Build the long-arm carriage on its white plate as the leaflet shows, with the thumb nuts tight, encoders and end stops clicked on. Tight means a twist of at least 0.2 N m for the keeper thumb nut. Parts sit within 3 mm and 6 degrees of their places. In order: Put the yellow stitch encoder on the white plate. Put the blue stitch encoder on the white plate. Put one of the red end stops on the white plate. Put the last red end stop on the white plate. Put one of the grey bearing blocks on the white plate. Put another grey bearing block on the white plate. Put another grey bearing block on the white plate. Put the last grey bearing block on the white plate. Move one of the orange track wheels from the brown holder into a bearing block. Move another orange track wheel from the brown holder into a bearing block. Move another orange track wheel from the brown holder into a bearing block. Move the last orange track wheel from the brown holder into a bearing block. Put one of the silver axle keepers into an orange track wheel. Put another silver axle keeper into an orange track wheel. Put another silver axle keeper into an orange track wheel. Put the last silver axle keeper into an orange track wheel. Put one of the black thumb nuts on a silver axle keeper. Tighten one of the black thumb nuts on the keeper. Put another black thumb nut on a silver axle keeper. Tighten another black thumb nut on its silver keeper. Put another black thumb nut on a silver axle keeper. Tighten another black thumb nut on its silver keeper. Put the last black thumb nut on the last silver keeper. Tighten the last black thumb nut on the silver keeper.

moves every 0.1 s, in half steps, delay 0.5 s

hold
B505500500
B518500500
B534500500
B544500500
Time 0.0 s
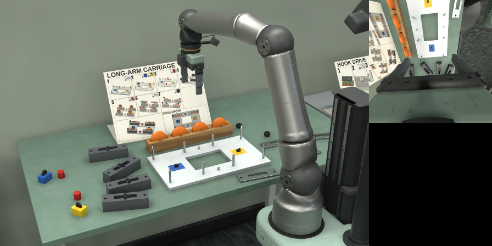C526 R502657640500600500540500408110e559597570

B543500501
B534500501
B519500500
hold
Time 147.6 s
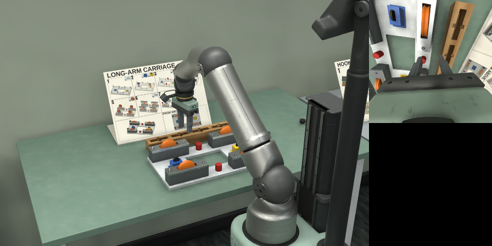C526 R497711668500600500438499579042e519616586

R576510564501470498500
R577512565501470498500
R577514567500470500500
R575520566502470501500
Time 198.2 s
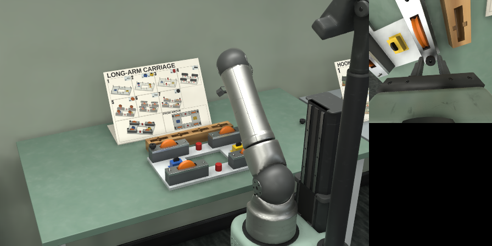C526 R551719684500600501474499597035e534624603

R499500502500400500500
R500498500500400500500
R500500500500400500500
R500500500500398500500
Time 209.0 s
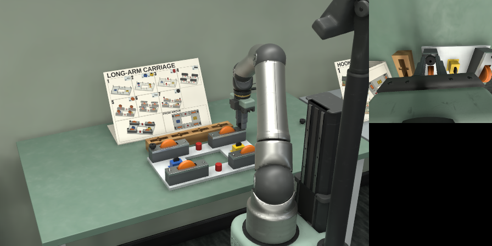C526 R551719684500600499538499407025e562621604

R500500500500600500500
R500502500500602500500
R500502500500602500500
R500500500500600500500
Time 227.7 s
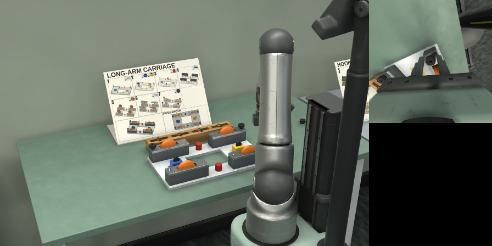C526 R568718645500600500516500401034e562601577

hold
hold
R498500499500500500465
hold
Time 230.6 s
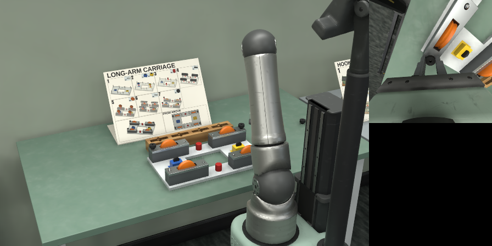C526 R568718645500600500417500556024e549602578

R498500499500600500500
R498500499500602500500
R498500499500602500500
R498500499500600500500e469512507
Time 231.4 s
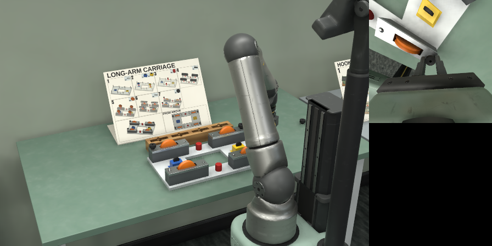C526 R568718645500600500556499583024e536605580

hold
R498500499500498500515
R498500499500498500510
hold
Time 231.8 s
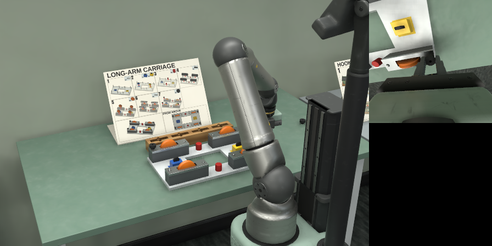C526 R568718645501600500597500526024e529608581

hold
R500500500500492500500
R500500500500456500500
R502500501500418500500
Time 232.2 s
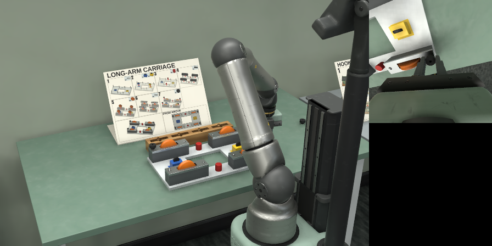C526 R568718645500600500598500522035e529609582

R502500501500402500500
R500500500500400500500
R500500500499400502500
R500500500500400500500
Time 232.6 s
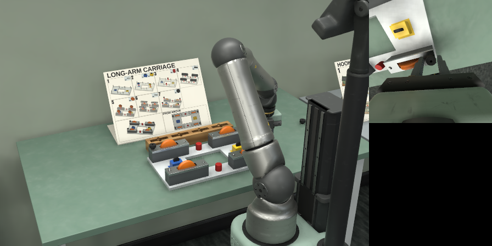C526 R568718645500600500597499525034e529608581

R500500500500398500500
R501500498500400500500
R502500501500400500500
R500500500500398500500
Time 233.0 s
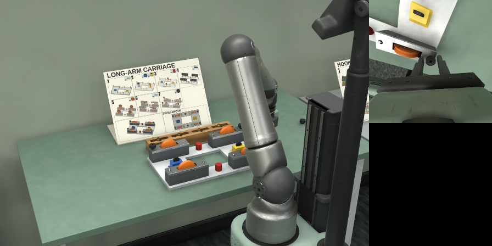C526 R568719645500600500558499582034e536605580

R500500500500398500500e532494495
R500500500500400500500
R500500500500400500500
R500498500500400500500
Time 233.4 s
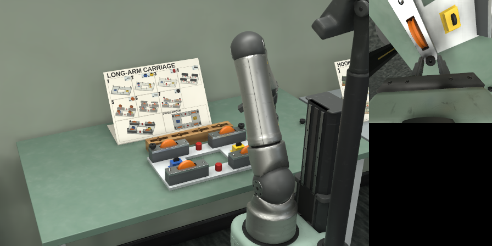C526 R568719645500600500484500599034e543603579

R500498500500400500500
R500500500500400500500
R500502500500400500500
R500500500500400500500
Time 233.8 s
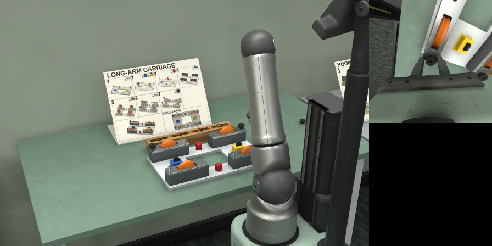C526 R568719645500600501418500558034e549602578

R499500502500400500500
R499500502500398500500
R500500500500398500500
R500500500500400500500e525500497
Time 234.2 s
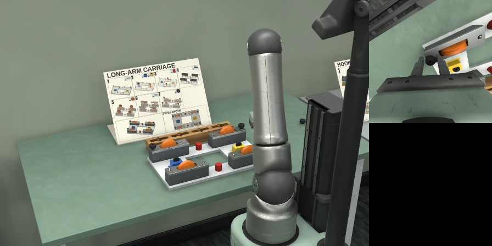C526 R568718645500600500401500483034e554601577

R500500500500400500500
R502500501500400500500
R500500500500398500500
R500500500500398500500
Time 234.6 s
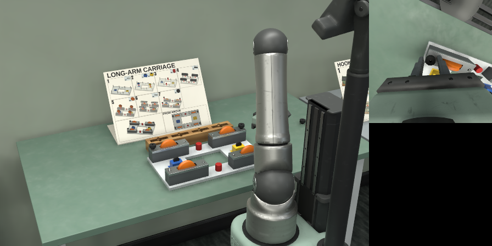C526 R568719645499600500442500418034e558601577

R500500500502400501500
R500500500502408501500
R500500500500442500500
hold
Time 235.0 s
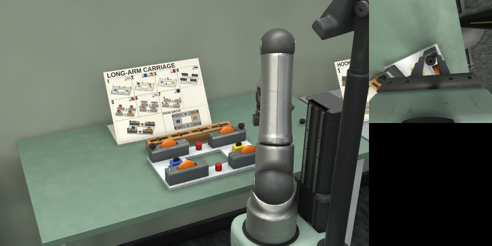C526 R568718645500600499516500401034e562601577

hold
hold
R500500500500500500466
hold
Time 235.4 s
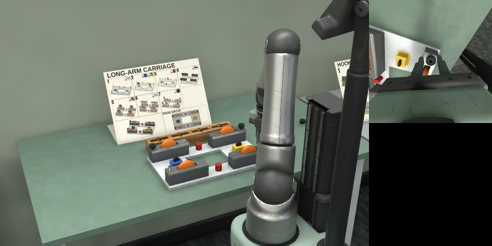C526 R568718645500600500580500440034e566601576

hold
hold
R498500499500524500500
R498500499500566500500
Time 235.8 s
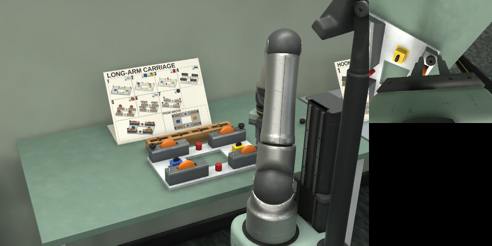C526 R568719645500600500585500447034e566601576

R498500499500592500500
R498500499500600500500
R497500501500602500500e488500502
R497500501500602500500
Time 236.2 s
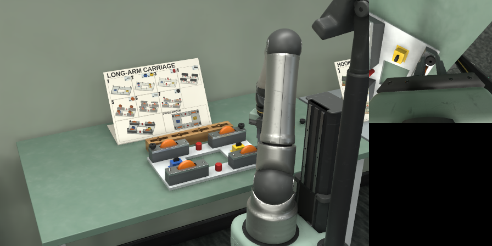C526 R568719645500600500584500445024e566601576

R497500501500602500500
R499500502500602500500
R499500502500602500500
R499500502500602500500
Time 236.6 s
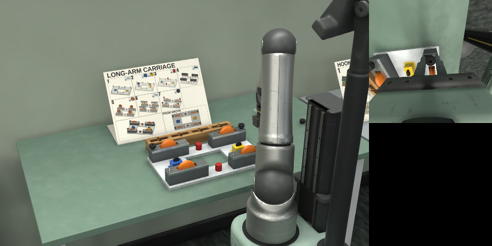C526 R568719645500600500529500404024e563601577

R500500500500602500500
R500500500500602500500
R500500500500602500500
R500500500500600500500
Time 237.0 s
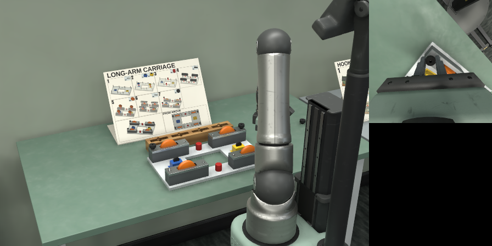C526 R568719645500600500453499412024e559601577

R500500500500600500500e484502502
R500500500500602500500
R500500500500602500500
R500500500500600500500
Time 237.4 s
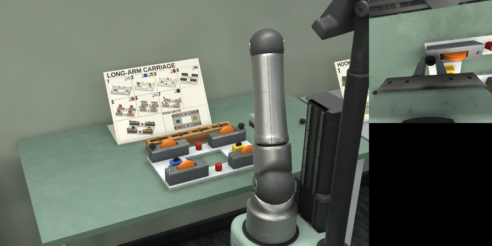C526 R568719645500600500404500472024e555601577

R500500500500600500500
R500500500500600500500
R500500500500602500500e479504505
R500500500500602500500
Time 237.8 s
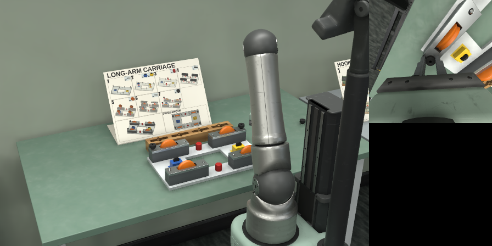C526 R568719645500600500412499548024e550602578

R500500500500600500500
R500500500500600500500
R498500499500602500500
R498500499500602500500
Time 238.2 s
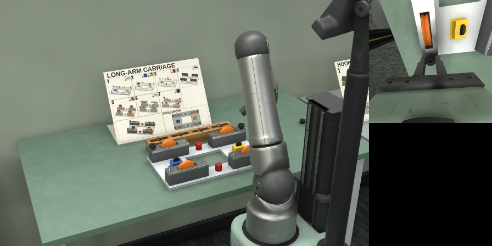C526 R568719645500600501471499596024e545603579

R498500499500600500500
R498500499500600500500e469516507
R498500499500578500500
R498500499500536500500
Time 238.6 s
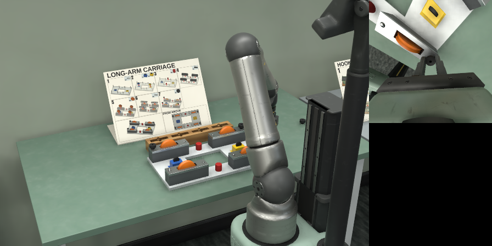C526 R568719645500600501548500588024e539605580

hold
hold
R498500499500498500514
R498500499500498500511
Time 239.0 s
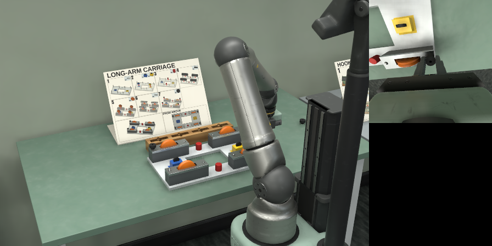C526 R568719645500600500595500531024e531608581

hold
hold
R500500500500492500500
R500500500500456500500
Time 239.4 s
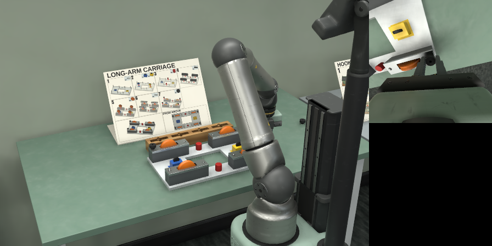C526 R568719645500600500598500522024e529609582

R501500498498418499500
R501500498500402500500
R500500500500400500500
R502500501500400500500
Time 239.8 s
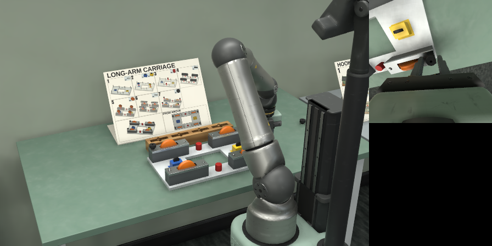C526 R568719645500600500597500523035e529609581

R499500502499398502500
R500498500499398502500
R500498500500400500500
R500500500500400500500
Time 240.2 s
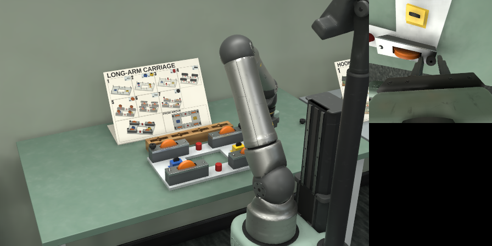C526 R568719645500600500566499575035e535606580

R500502500500400500500
R502500501500400500500
R501500498500398500500e530494495
R500500500500398500500
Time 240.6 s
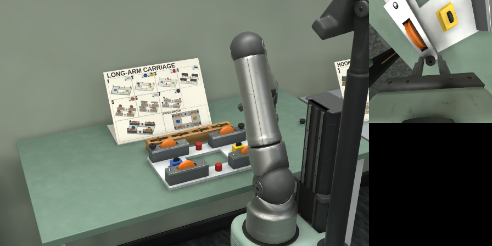C526 R568719645500600500493500600035e542604579

R500500500500400500500
R499500502500400500500
R502500501500400500500
R502500501500400500500
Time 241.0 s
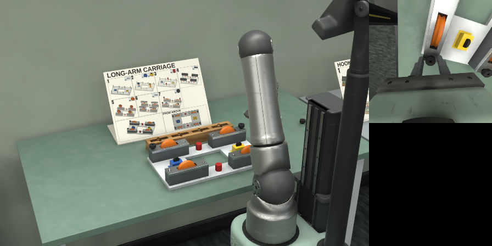C526 R568719645500600500425500566035e547603578

R500500500500400500500
R500500500500400500500
R500500500500398500500
R499500502500400500500
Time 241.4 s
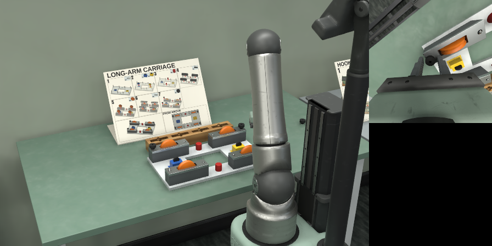C526 R568719645500600500400500493035e553602578

R500500500500400500500e525498497
R498500499500400500500
R500498500500400500500
R500500500500398500500
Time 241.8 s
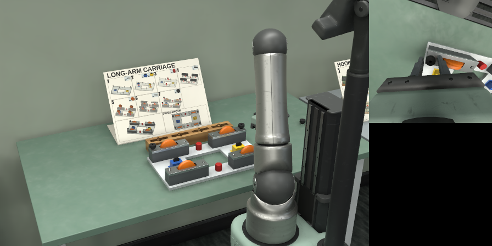C526 R568719645500600500434500425035e557601577

R500500500500398500500
R500500500500400500500
R500500500500408500500
R500500500500442500500
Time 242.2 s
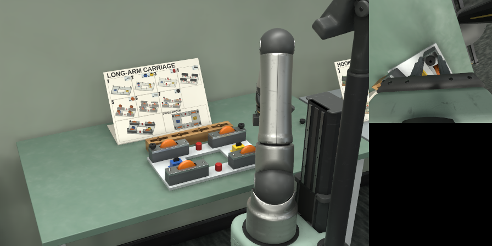C526 R568719645500600500507500400035e562601577

hold
hold
hold
R500500500500500500465
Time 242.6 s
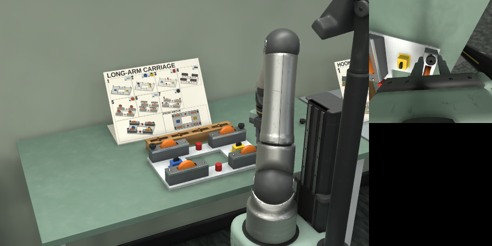C526 R568719645500600500575500434035e565601577

hold
hold
hold
hold
hold
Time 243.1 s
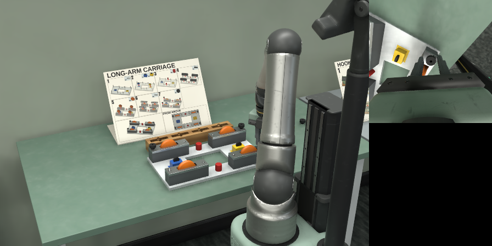C526 R568719645500600500585500447035e566601577

R497500501500544500500
R497500501500588500500
R499500502500600500500
R499500502502602501500e489500500
R499500502502602501500
R499500502500602500500
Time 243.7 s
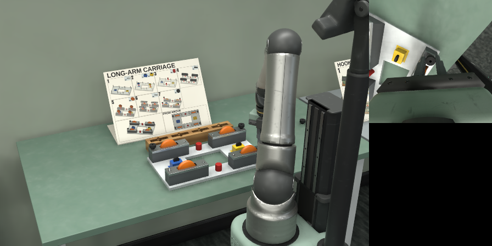C526 R568719645501600500582499443024e566601577

R500500500500602500500
R500500500500602500500
R500500500500600500500
R500500500500600500500
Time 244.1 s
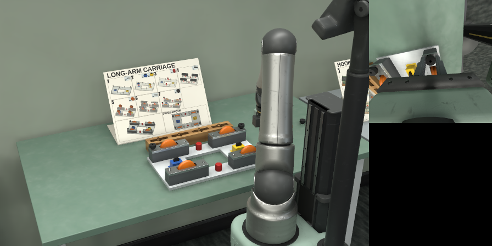C526 R568719645500600500519500402024e563601577

R500500500500602500500
R500500500500602500500
R500500500500600500500
R500500500500600500500e485502500
